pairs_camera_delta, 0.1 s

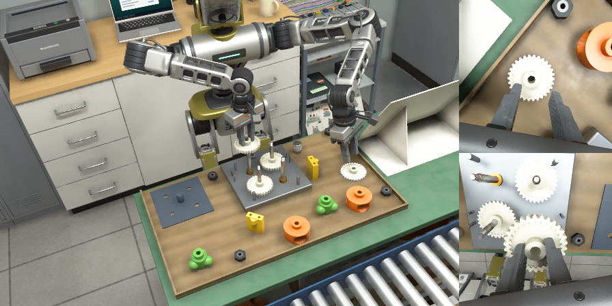R 52 -42 1384, 9 74 66, -80 45 -40, 25. L 377 5 1418, 27 81 52, -65 55 -52, 37. Base. Camera 1065, -9 -74 -66

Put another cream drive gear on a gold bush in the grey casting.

R: position x=+0 y=+0 z=+0 rotation rx=+0.1 ry=+0.1 rz=-0.1 grip=-11 | L: position x=+14 y=+10 z=+6 rotation rx=-0.9 ry=-1.2 rz=-1.7 | base forward=+0 left=+0 turn_left=+0.0
